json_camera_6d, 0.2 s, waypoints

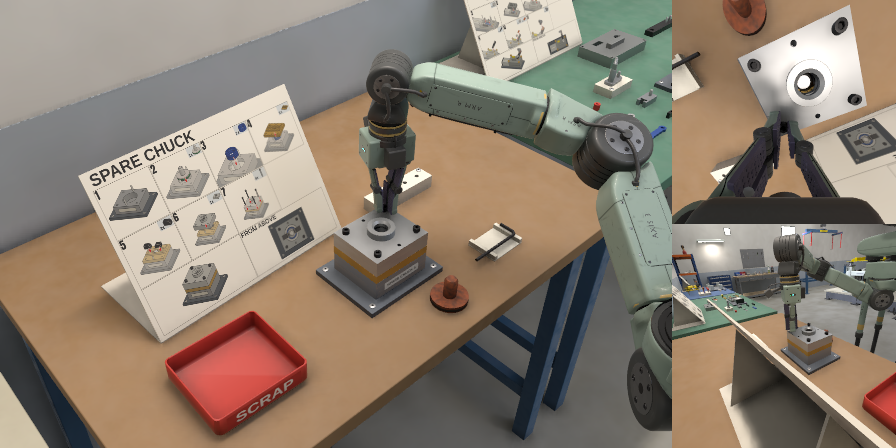R 87 -41 1263, 1 78 63, -95 20 -24, 8. Base. Camera 880, -1 -78 -63
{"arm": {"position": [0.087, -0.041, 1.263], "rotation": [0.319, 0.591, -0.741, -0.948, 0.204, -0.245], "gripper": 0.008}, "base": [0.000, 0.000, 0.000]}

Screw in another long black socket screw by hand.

{"arm": {"position": [0.086, -0.040, 1.264], "rotation": [-0.198, 0.614, -0.764, -0.980, -0.120, 0.157], "gripper": 0.000}, "base": [0.000, 0.000, 0.000]}
